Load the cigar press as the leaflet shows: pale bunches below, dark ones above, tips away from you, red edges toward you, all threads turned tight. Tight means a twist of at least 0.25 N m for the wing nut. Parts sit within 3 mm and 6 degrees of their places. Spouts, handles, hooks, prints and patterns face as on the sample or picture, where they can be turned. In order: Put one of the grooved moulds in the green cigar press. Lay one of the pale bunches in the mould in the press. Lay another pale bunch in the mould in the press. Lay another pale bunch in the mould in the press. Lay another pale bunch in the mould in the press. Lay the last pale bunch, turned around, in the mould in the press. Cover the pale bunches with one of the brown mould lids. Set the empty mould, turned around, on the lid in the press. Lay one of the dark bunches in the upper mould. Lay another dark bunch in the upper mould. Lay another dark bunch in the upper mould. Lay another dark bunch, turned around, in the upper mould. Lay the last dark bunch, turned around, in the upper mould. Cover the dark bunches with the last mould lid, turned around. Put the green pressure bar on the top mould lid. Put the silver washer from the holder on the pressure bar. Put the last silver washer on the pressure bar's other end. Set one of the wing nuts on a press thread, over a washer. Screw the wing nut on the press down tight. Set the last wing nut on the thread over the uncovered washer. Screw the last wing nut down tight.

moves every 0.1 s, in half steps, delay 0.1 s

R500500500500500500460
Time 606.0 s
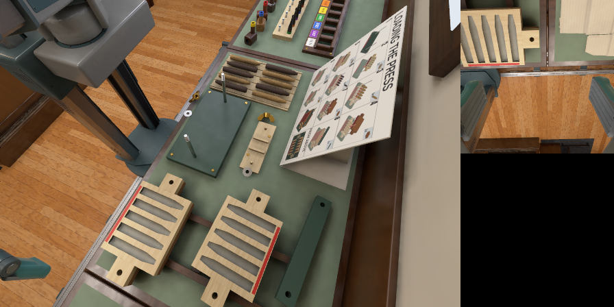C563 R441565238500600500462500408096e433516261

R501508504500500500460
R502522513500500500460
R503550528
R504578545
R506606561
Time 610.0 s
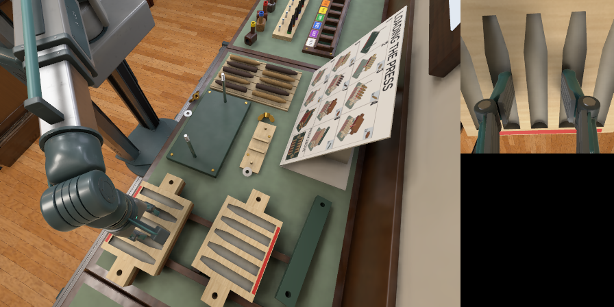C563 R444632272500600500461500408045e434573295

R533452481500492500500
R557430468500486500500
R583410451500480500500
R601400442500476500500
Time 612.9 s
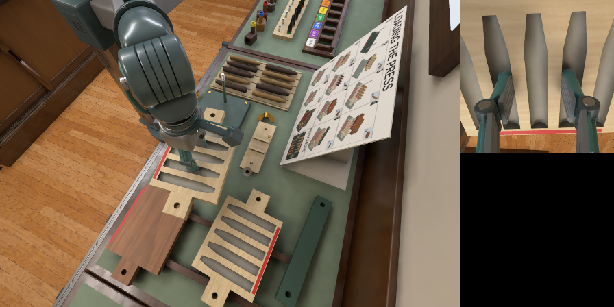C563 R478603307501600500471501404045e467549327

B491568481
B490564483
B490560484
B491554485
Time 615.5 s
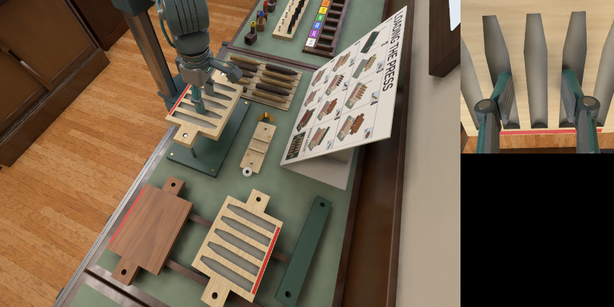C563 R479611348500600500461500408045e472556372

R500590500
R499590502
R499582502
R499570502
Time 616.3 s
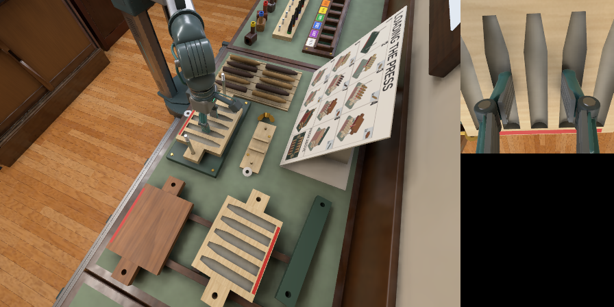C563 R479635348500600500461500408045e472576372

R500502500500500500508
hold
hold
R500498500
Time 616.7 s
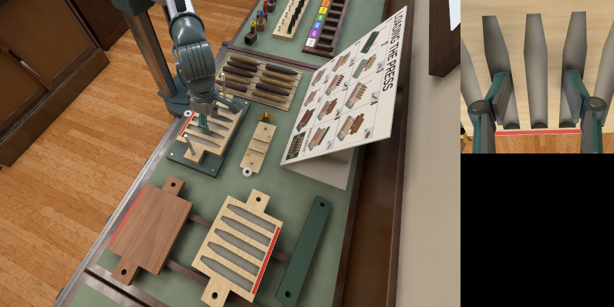C563 R479636348500600500461500408053e472577372

R500488500
R500472500
R501440503
R503410509
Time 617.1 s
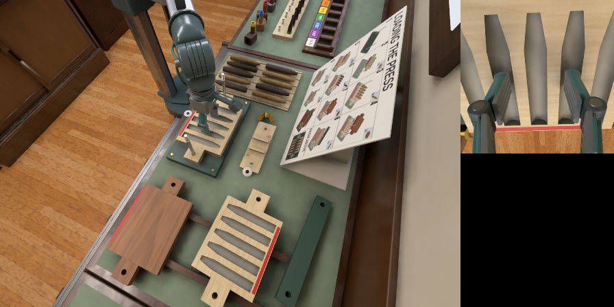C563 R479634348500600500461500408053e472576372

R508388526
R516380547500500500470
R525392573
R534408597
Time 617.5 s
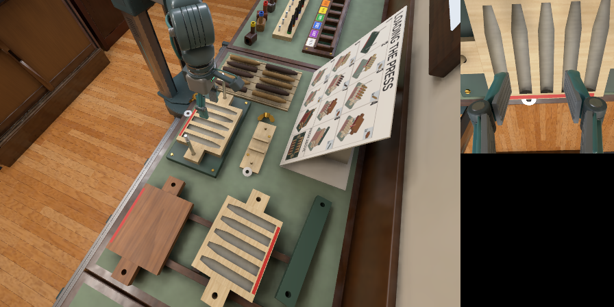C563 R481617352500600500461500408053e473563375

R543426621
R548438637
R550444644
R549452646
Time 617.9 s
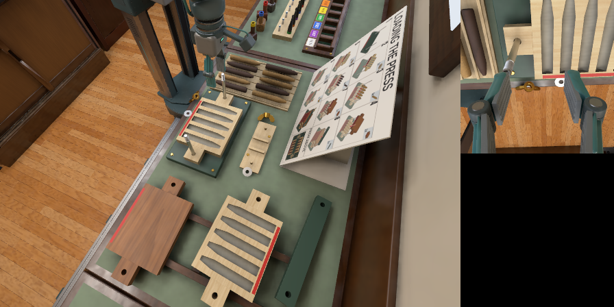C563 R487605370500600500461499408053e478552391

R547464639
R545482628
R535504600
R525524573
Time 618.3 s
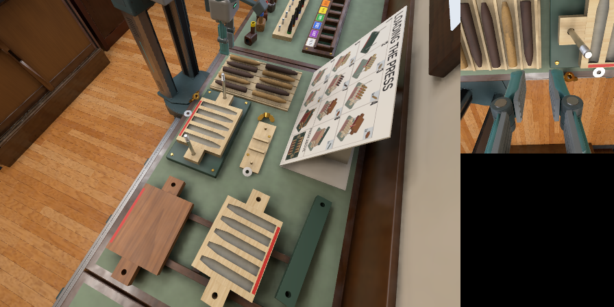C563 R495600392500600499461499408023e483547412

R517540552
R513570538
R510600528
R507630517
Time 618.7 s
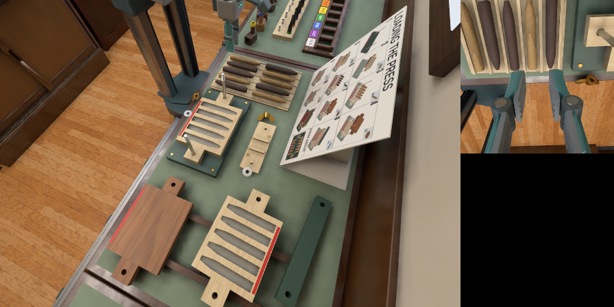C563 R498607400500600500461500408023e486551421

R503642509
R503628505
R499600502
R500562500
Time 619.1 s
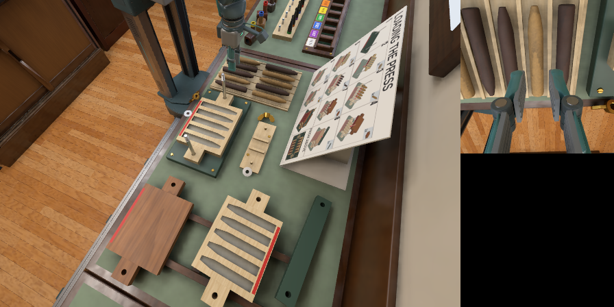C563 R499627402500600500461500408023e486568423

R500532500
hold
R500504500500502500500
hold
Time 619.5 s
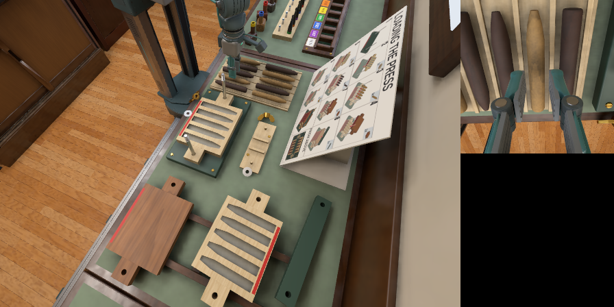C563 R499633402500600500461500408023e486574423

R500500500
hold
R500504500
R500510500
R500522500
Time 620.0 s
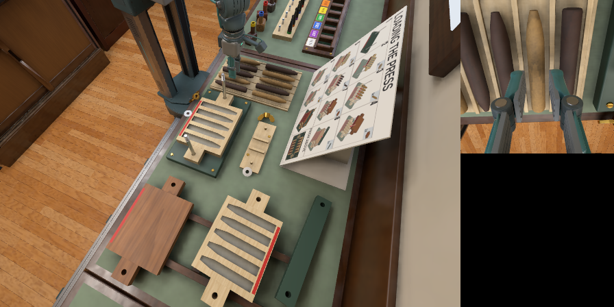C563 R499634402500600500460500408023e486575423

R499534502
R499536502
R499532502
R500520500
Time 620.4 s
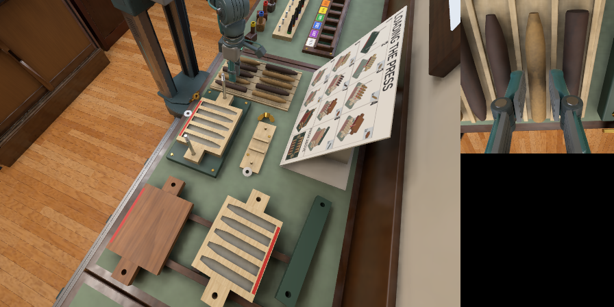C563 R499638402500600500460500408023e486578423

R500510500501500498493
hold
hold
hold
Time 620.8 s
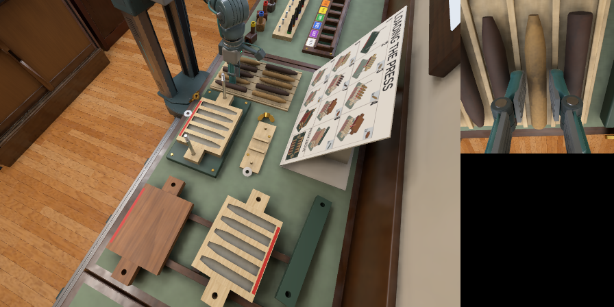C563 R499640402500600500460500408022e486580423

hold
R500492500
R500480500
R500448500
R500416500
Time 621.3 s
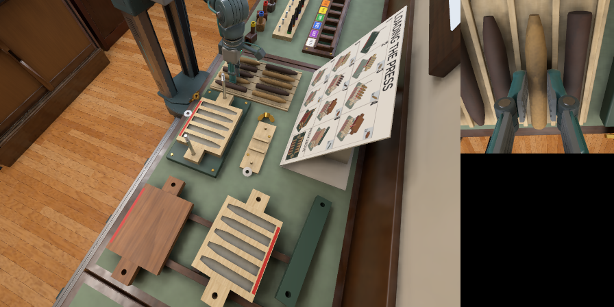C563 R499639402501600500460501408018e486579423

R500380500
R499358497
R497352491
R492356480
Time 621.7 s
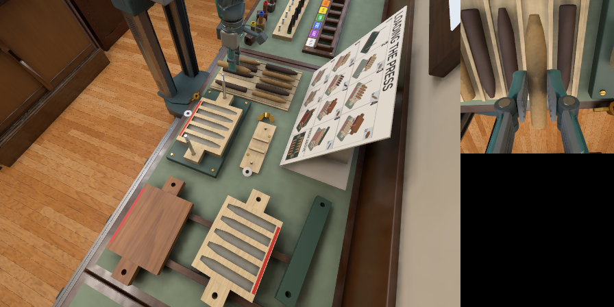C563 R499624402501600500460500408018e486566423

R485380462
R477408440
R468446412
R458476388
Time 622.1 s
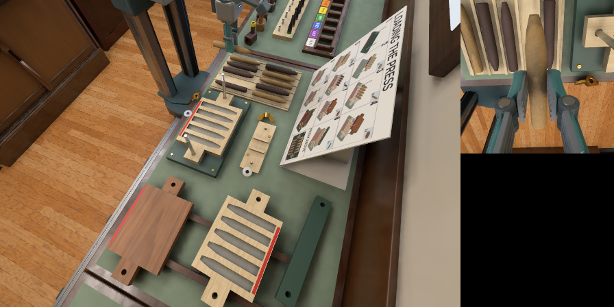C563 R497604397501600500460500408018e484550419

R451502366
R446520354
R444530347498498499500
R444536343
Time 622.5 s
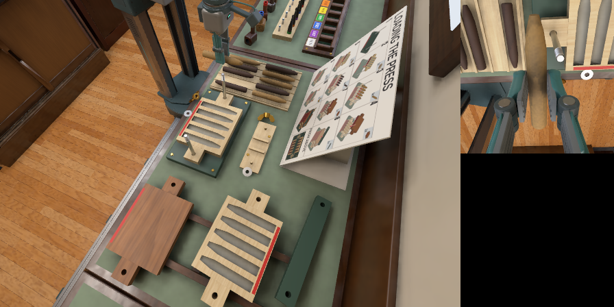C563 R490602379501600501460501408018e480548401

R443538345
R442540347
R447550357
R453560371
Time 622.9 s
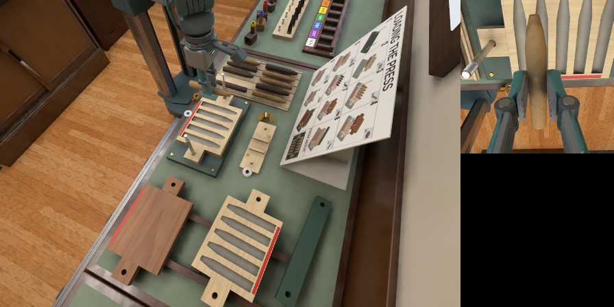C563 R481607355501600500461501408018e473553378

R462578395
R471592419
R480590445
R489578469
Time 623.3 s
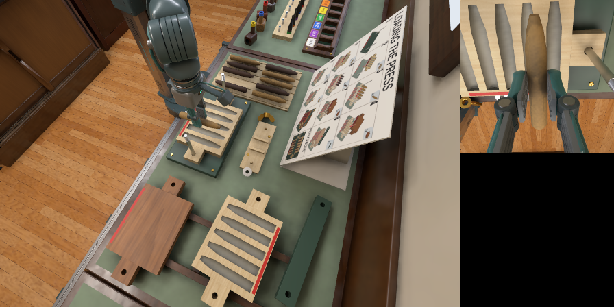C563 R474618337501600500461501408018e467562361

R494552486
R497528495
R499512497
hold
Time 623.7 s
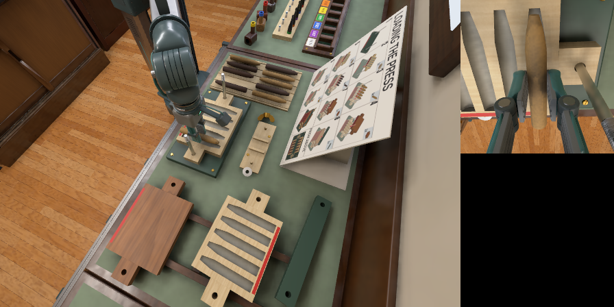C563 R473628333501600500461500408018e466571357

hold
hold
R500504500
R499510502
R499518502
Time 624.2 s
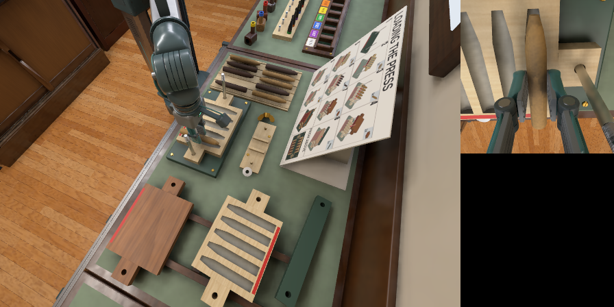C563 R473629333501600500461500408018e466571357

R499524502500498500500
R499524502
R500520500
hold
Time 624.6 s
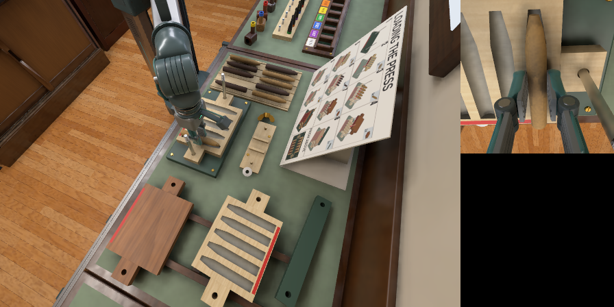C563 R472632333501600500462500408018e466574357

R500506500499500502505
hold
hold
hold
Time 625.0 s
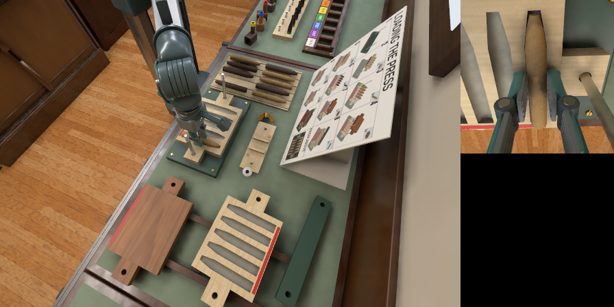C563 R472633333500600500462500408021e467575357

R500498500
R502488501
R503474503
R517456514
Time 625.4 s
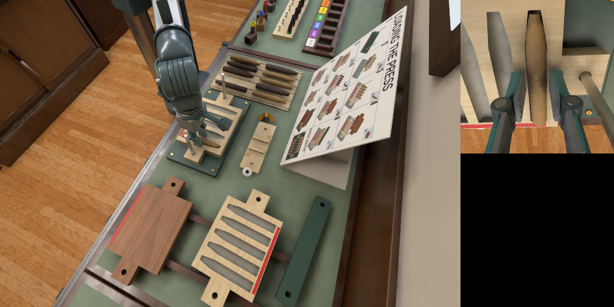C563 R473633333500600500462500408023e467575358

R533444528
R560452549
R583472569
R605496586
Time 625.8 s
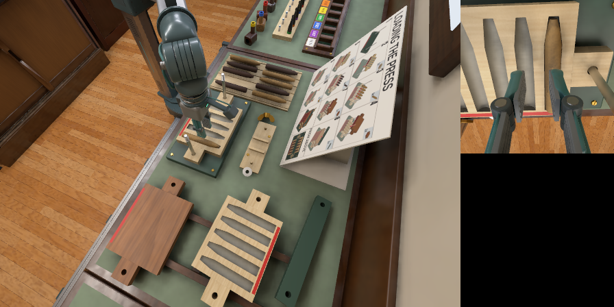C563 R478625338500600500462500408023e470569361

R616510596502498501500
R624520605
R627524608
R631526609
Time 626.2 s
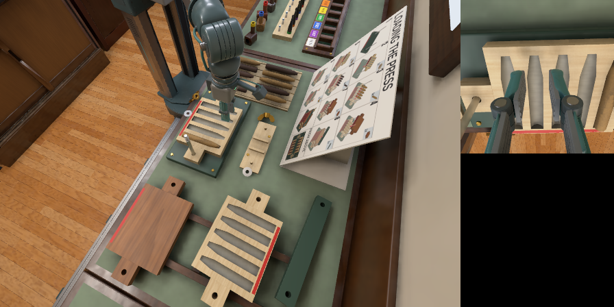C563 R496627352500600500462500407023e485569373

R631528609
R627528606500498500500
R620526602
R599520584
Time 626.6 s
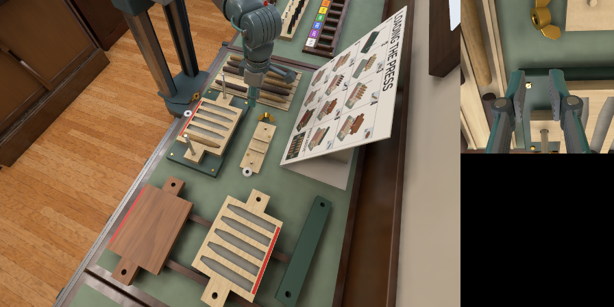C563 R516631369499600500463500407023e502572389

R574514564
R545510538
hold
R508502507
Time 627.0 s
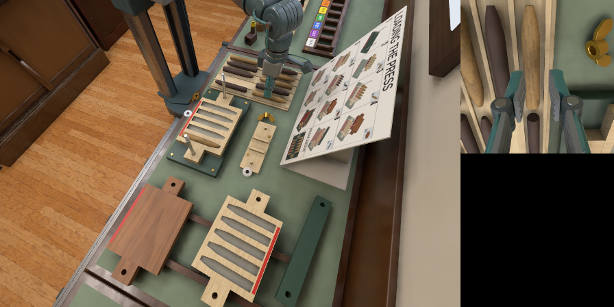C563 R528633378499600500463499407023e514575399

hold
hold
hold
R502506501501502498500
R502514501
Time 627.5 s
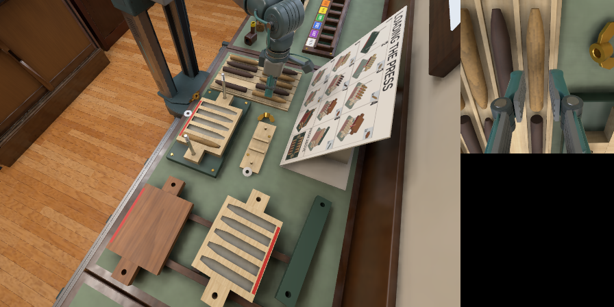C563 R529633379499600500463500407023e515575399

R502526501501504498500
R502534501500504500500
R502534501500504500500
R502528501
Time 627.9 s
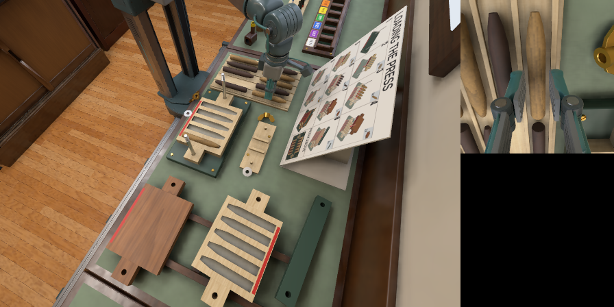C563 R529637379500600500461500408023e514578399

R502518501
R500510500500500500493
R500504500
hold
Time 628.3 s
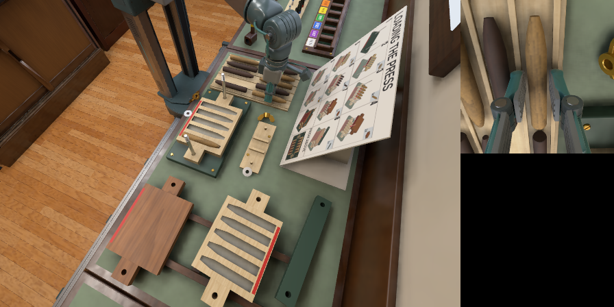C563 R529640379500600500461500408023e515581399

hold
R500498500
R498490499
R497480497
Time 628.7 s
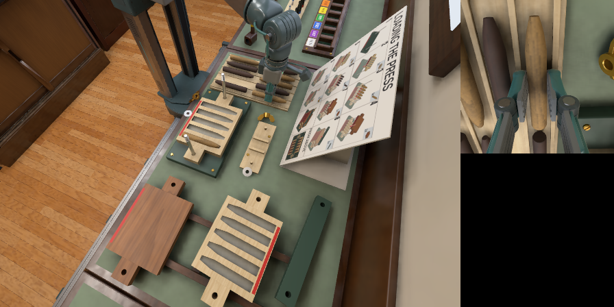C563 R529640379500600500461500408018e515581399

R483462488
R464450474
R439450455
R417458438
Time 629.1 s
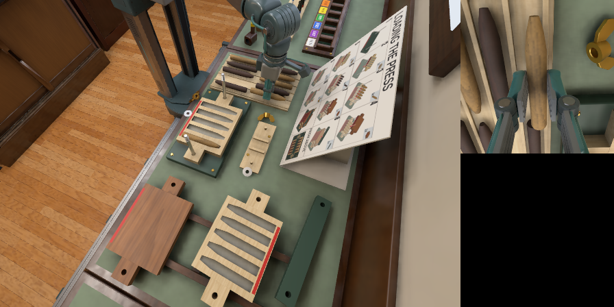C563 R526634377500600500461500408018e513577398

R398470425
R385480414
R376484408
R373486406
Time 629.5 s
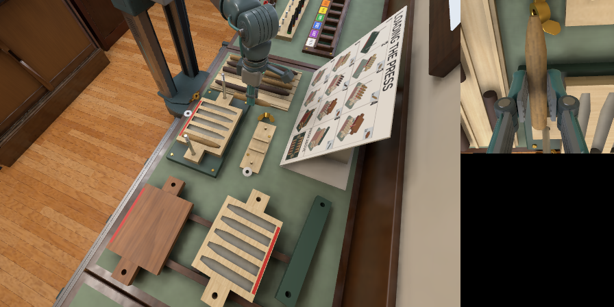C563 R510630365500600500461501408018e501572389

R373488406500500500500
R376490409
R383496414
R393500421
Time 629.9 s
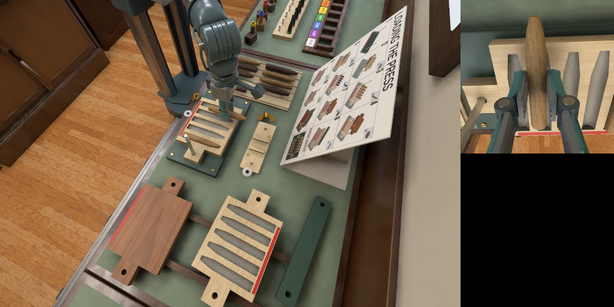C563 R491628351501600501461501408018e484570376

R413506436
R436508452
R461508471
R480504485
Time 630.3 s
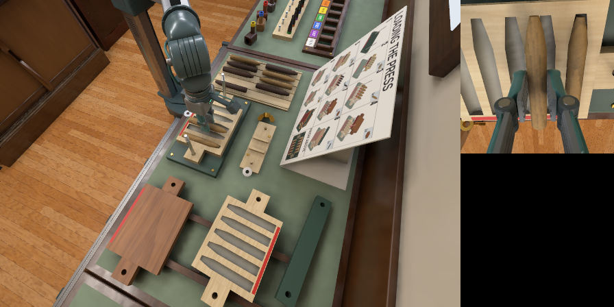C563 R477628341501600501461501408018e471571366

hold
hold
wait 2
R502504501500498500500
R502510501
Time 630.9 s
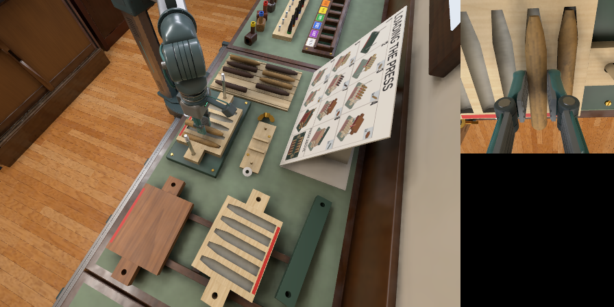C563 R476629340500600500461501408018e469571364

R502518501
R500524500
R500524500499500497500
R500520500
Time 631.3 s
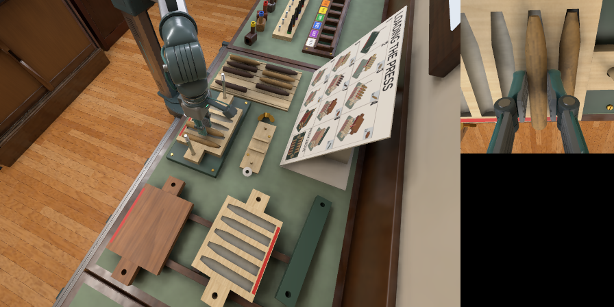C563 R476631340500600500462501408018e469573364

hold
R500506500500500500505
hold
hold
